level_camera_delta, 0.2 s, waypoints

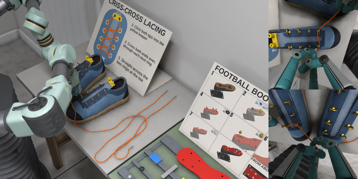R -251 908 917, -5 97 26, 19 26 -95, 11, tips 0 24 112, 8 2 146, -7 3 146. L -294 902 1042, 31 95 -2, -21 4 -98, 9, tips 0 -28 102, 4 -1 145, -5 -1 145. Base. Camera 1000, 0 70 72, 100 0 0

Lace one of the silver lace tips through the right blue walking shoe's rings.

R501500498500500500489t500500501i496500499m503500498 L503500499502510502510t500500500i483502490m518503489 B500500500
